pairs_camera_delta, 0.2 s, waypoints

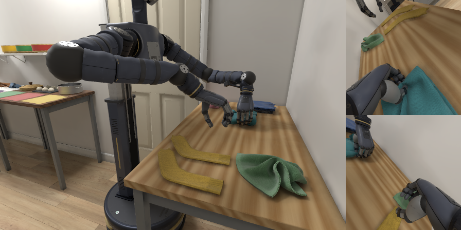R 159 27 682, 19 93 31, 98 -17 -9, 30, tips 15 24 124, 21 69 125, 4 69 125, -13 70 122, -28 71 109. L 345 33 982, 9 87 48, 36 -48 80, 2, tips 16 -44 119, 21 -62 124, 4 -61 124, -13 -60 122, -27 -62 109. Base. Camera 1172, -2 -95 -32

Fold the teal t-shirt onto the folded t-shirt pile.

R: position x=+0 y=+0 z=+0 grip=+1 thumb thumb_x=+0 thumb_y=+1 thumb_z=+0 index index_x=+0 index_y=+0 index_z=+0 middle middle_x=+0 middle_y=+0 middle_z=+0 ring ring_x=+0 ring_y=+0 ring_z=+0 little little_x=+0 little_y=+0 little_z=+0 | L: position x=+1 y=+2 z=+4 rotation rx=+0.1 ry=-0.1 rz=+0.1 grip=-2 thumb thumb_x=+2 thumb_y=-15 thumb_z=-6 index index_x=-1 index_y=+15 index_z=-5 middle middle_x=+1 middle_y=+6 middle_z=-2 ring ring_x=+0 ring_y=+3 ring_z=+0 little little_x=+0 little_y=+2 little_z=+0 | base forward=+0 left=+0 turn_left=+0.0
